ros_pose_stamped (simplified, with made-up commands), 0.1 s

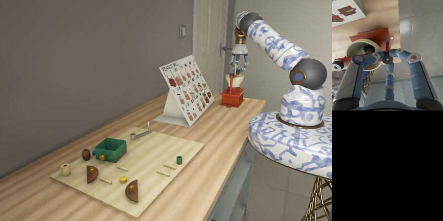R 410 -482 185, 1 0 -100, -64 -77 -1, 21, tips 0 -18 146, 19 1 145, -11 15 145. Base. Camera 79 968 475, 46 -81 -35, -87 -49 -2
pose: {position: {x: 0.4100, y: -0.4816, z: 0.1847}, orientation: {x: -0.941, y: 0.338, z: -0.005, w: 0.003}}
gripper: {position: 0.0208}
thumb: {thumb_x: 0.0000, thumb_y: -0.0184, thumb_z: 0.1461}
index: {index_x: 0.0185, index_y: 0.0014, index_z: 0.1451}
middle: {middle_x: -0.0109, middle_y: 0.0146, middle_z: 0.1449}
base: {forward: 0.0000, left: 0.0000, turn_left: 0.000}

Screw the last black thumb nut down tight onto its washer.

pose: {position: {x: 0.4096, y: -0.4822, z: 0.1858}, orientation: {x: -0.940, y: 0.342, z: -0.006, w: 0.003}}
gripper: {position: 0.0220}
thumb: {thumb_x: 0.0000, thumb_y: -0.0185, thumb_z: 0.1456}
index: {index_x: 0.0195, index_y: 0.0030, index_z: 0.1451}
middle: {middle_x: -0.0117, middle_y: 0.0144, middle_z: 0.1449}
